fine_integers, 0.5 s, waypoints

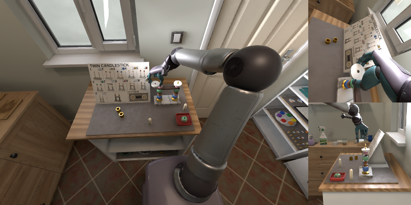R 574 99 240, 0 0 -100, 51 86 0, 46, tips 15 16 124, 24 77 125, 6 77 125, -10 43 56, -22 42 51. Base. Head -4 52. Camera 17 148 753, 62 -4 -78, -7 -100 0
57405,9944,24017,-8273,-30251,-45,4598,1478,1601,12433,2424,7679,12543,636,7719,12519,-1003,4299,5596,-2169,4160,5081,0,0,0,-712,9006

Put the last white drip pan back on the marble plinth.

61035,6388,23925,-9819,-29864,-92,3154,1737,4460,11801,2267,6136,12298,611,6352,12169,-1015,4327,5577,-2100,4078,5146,-16,9,-1,-712,9004
